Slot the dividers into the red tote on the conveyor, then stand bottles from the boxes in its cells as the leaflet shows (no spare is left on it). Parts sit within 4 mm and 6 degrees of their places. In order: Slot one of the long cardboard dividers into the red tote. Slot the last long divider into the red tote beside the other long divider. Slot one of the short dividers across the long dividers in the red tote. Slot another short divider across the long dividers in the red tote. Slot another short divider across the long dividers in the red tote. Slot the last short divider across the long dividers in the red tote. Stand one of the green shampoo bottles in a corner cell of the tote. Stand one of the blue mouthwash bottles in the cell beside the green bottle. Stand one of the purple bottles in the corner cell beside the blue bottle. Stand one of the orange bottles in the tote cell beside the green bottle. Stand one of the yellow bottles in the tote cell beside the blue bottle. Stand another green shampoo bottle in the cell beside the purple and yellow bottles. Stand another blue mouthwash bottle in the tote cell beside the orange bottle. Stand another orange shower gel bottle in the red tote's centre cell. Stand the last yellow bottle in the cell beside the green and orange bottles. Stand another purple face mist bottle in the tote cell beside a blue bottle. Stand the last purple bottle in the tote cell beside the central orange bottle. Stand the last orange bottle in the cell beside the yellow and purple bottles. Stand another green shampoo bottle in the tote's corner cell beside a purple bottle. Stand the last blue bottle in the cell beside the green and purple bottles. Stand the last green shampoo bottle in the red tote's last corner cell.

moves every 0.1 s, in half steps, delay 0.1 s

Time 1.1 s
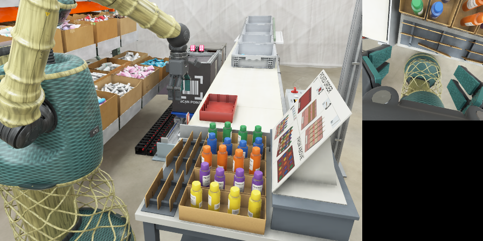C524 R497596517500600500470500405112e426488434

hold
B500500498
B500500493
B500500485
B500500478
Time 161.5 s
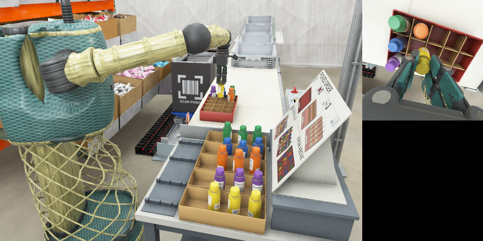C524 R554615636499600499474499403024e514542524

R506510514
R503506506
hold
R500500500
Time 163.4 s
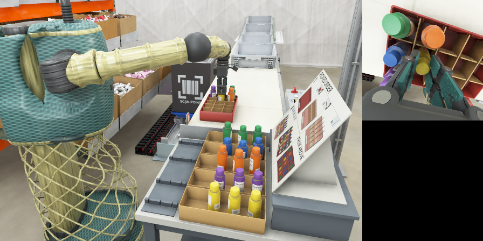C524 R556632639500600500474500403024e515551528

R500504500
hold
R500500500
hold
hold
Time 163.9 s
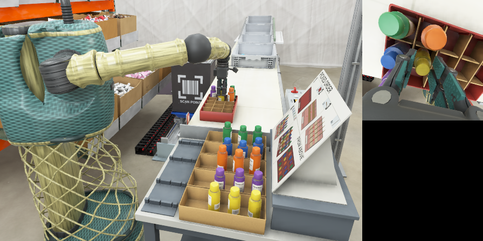C524 R556634639500600500474500403036e515552529

R500482500
R500464500
R499446496e497474492
R497436489500500500506e497470483
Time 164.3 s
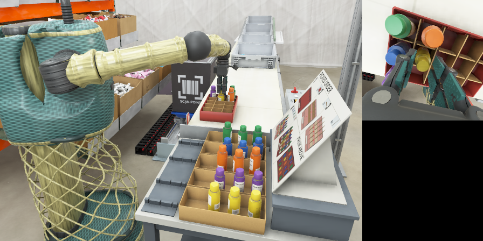C524 R556629639500600500474500403036e515550528

R497438466e497464460
R494450441e498466439
R494466415e498472414
R493478400e497480401
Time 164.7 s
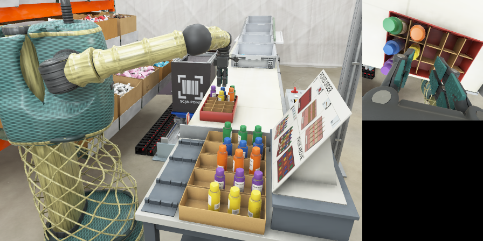C524 R555616630501600500474500403042e514543520

R491486393e493484394
R488494390e488486395
R490500388e486492395
R491504390e481496397
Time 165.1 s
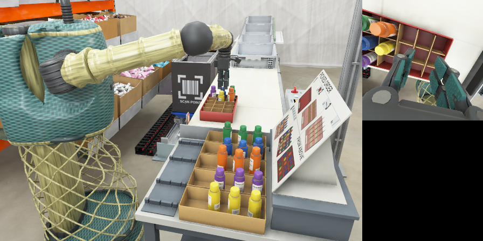C524 R553614607501600500474501403042e513538498

R491504390e477498398
R490504391e474502401
R490504391e471502407
R490506391e467502408
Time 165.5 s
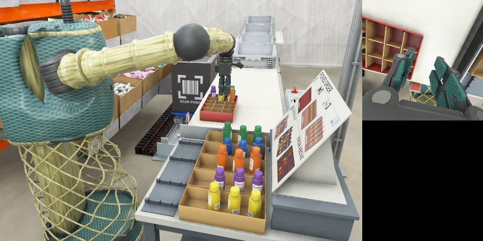C524 R552615583501600501474501403042e509538475

R491506390e461502405
R490506391e459506408
R490506391e456508411
R491506393e453506417
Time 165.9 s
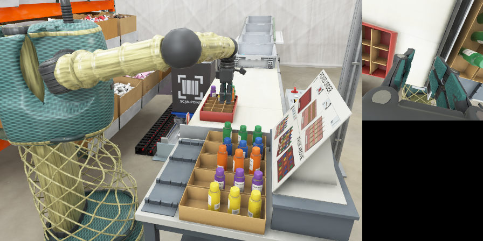C524 R550616559500600501474501403042e501539454

R491506395e450508420
R490508400e452512427
R493508411e455510435
R493506425e460510446
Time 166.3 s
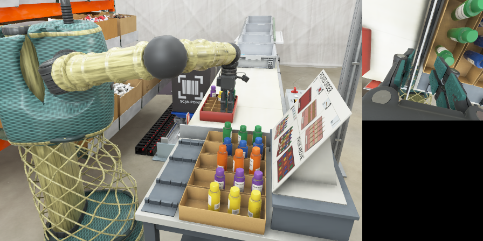C524 R549618537500600500474501403042e490541436

R494508443
R496508456
R497508472
R499508482
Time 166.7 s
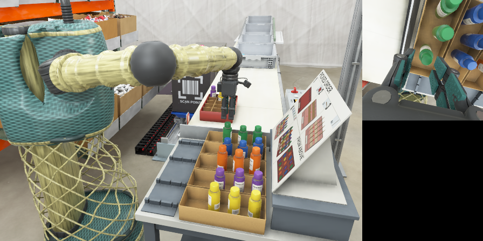C524 R548619525500600500474500403042e483543426

hold
hold
hold
hold
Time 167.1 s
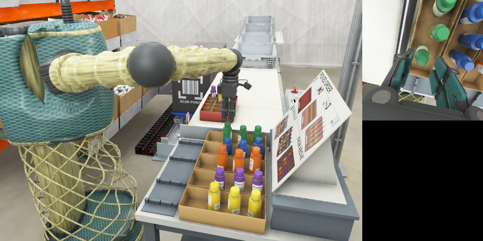C524 R548620523500600500474500403042e482543425

hold
hold
R500498503
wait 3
R499510501
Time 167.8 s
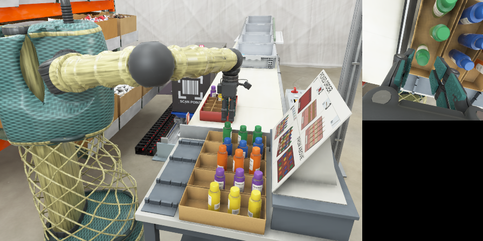C524 R548620524500600500474500403042e482543425

R499522501
R499534501e506520500
R500540500e507524501
R500534500e506516503
